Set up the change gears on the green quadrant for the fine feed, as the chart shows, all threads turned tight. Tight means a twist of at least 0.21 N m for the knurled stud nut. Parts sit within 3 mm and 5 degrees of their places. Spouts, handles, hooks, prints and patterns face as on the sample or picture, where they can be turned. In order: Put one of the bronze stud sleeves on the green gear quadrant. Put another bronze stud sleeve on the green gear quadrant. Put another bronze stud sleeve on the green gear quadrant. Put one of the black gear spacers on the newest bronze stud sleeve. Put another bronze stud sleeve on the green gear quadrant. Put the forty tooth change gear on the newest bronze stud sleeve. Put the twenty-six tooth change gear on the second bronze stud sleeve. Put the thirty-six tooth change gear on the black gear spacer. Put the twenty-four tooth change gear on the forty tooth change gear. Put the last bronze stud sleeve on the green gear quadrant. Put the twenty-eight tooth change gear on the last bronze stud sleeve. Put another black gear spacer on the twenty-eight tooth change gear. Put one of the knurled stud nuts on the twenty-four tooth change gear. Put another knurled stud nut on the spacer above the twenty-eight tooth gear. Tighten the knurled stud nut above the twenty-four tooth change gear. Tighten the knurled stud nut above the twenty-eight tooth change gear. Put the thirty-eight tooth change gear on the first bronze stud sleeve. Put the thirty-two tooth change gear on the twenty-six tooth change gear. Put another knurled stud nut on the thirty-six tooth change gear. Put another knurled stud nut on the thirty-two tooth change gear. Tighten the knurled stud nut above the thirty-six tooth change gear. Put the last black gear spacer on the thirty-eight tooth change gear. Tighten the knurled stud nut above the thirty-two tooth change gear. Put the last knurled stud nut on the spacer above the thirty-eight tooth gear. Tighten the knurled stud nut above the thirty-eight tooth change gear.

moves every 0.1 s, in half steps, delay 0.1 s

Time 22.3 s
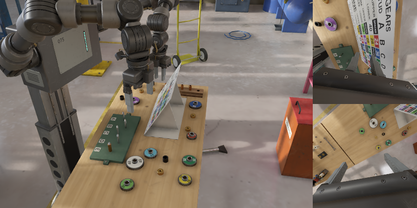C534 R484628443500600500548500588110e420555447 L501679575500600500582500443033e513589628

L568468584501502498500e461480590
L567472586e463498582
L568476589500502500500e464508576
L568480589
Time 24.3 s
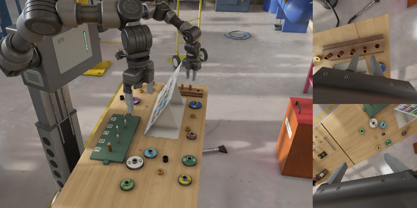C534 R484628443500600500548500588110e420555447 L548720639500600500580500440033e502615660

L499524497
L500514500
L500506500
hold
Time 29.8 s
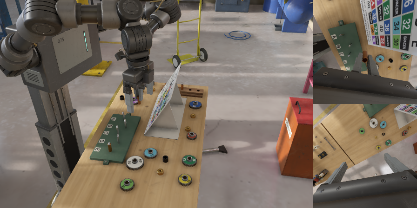C534 R484628443500600500548500588110e421555447 L472691540500600501581500441015e511593575

L429546437e458546405
L433544439e453544411
L440540447e454540425
L451536456e459534442
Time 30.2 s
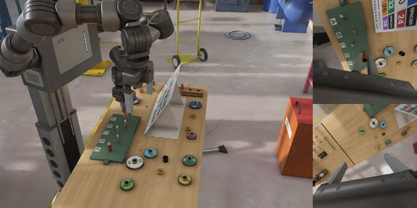C534 R484628443500600500548500588110e421555447 L456701526500600501581500441015e501602554

L462530466
L472524476
L483518486e490530485
L492514494e497528496
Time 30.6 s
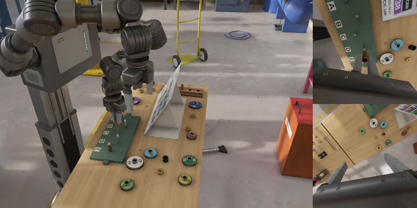C534 R484628443500600500548500588110e421554447 L447708518500600501581500441015e493609543

L499508497
L502504501
hold
hold
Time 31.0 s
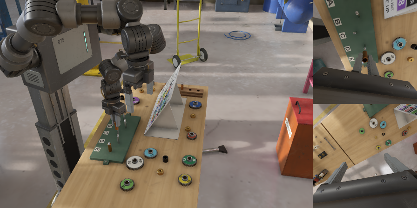C534 R484628443500600500548500588110e421555447 L447710517500600500581500441015e493613543

L499500502500502500500
hold
L500500500
L500504500
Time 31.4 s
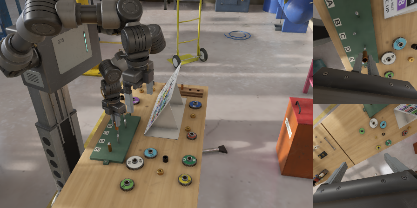C534 R484628443500600500548500588110e421555447 L446710517500600500580500440015e493613543

L498524499
L498542499
L498542499
L500534500
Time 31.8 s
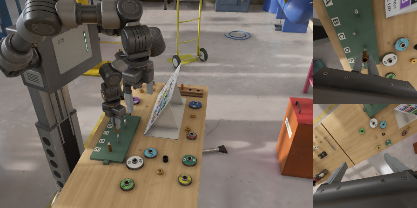C534 R484628443500600500548500588110e421555447 L446715517500600500580500440015e493617543

L500532500
L499534502
L500534500
L500536500
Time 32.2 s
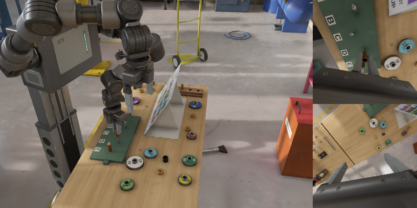C534 R484628443500600500548500588110e421555447 L446723517500600500580500440015e492624543

L500536500
L499534502
L499524502
L499514502
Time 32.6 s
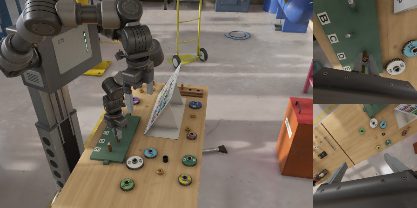C534 R484628443500600500548500588110e421555447 L446731517500600500580500440015e491631543

L500506500
Le498498499
hold
hold
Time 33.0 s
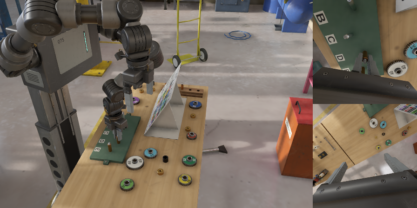C534 R484628443500600500548500588110e421555447 L446732517500600500580500440015e491631543

L500500500499500502513
hold
hold
hold
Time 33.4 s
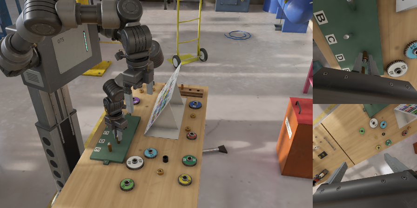C534 R484628443500600500548500588110e421555447 L447732517500600500580500440017e491631544

hold
hold
L500472500
L501446503
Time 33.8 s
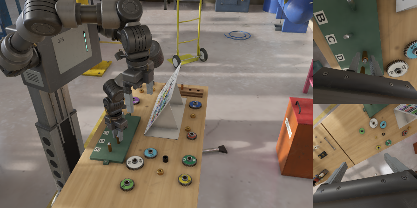C534 R484628443500600500548500588110e421555447 L446732517499600500580500440028e491631544

L507446517
L514460537e522464519
L527472564e535468537
L539478589
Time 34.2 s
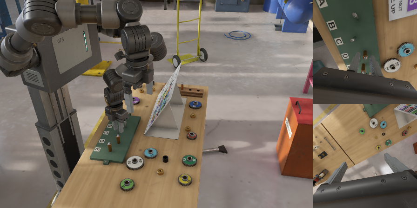C534 R484628443500600500548500588110e421554447 L449721522500600500580500440028e495623546

L544484603
L545488606
L546494604
L545496602
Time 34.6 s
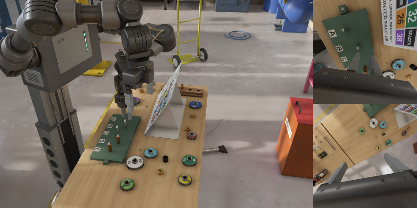C534 R484628443500600500548500588110e420555447 L458718544499600499580500440028e506620562

L546502604e540498612
L547506602
L547508602e525516647
L546504604e515520667
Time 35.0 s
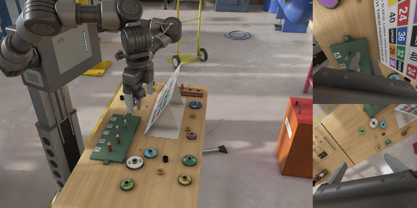C534 R484628442500600500548500588110e420555447 L469719569499600500580500440028e517621596

L544496603e499504667
L543488605e485482667
L541480601e467480671
L538476602e446488677
